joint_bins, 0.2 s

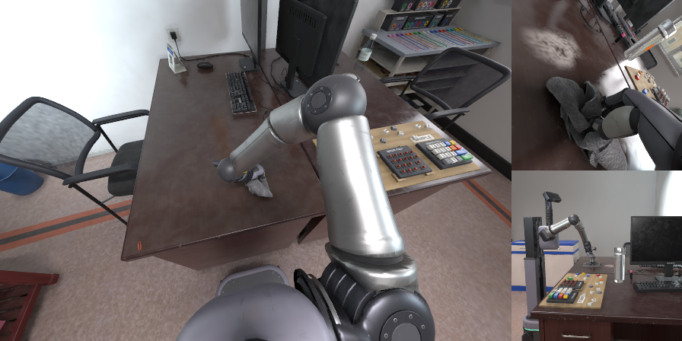R joints 122 8 36 110 87 68 -29, 460 -85 13, 1 0 -100, 51 -86 0, 0, tips 15 40 101, 20 48 105, 3 44 104, -10 42 103. Torso joints 670. Base. Camera 120 -16 572, 56 -13 -82, -22 -97 0

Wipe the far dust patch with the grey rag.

131 135 122 132 123 125 127 0 128 128 128 128 128 128 128 128 128 128 128 128 128 128 128 128
